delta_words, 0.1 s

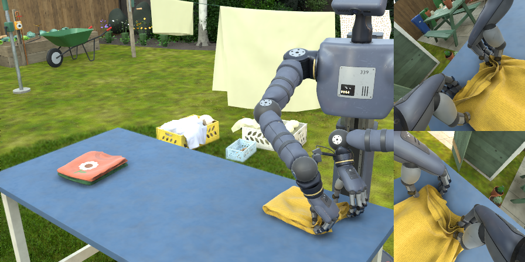R 343 765 1166, -19 92 34, 87 32 -38, 0, tips 15 38 123, 22 52 126, 3 47 125, -12 46 122, -28 49 109. L 447 765 1255, -14 99 6, -38 -11 92, 58, tips 15 -11 124, 21 -83 125, 4 -83 126, -12 -84 122, -28 -86 109. Base. Camera 785, -2 35 94, 100 4 0

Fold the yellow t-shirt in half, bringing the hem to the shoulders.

R right 1 up 1 near 3 tipnear 1 tipright 1t502514494i499499498m500509499r498515502l497513502 L down 1 tipaway 0 open 1t500500500i500500500m500500501r500500500l500500500
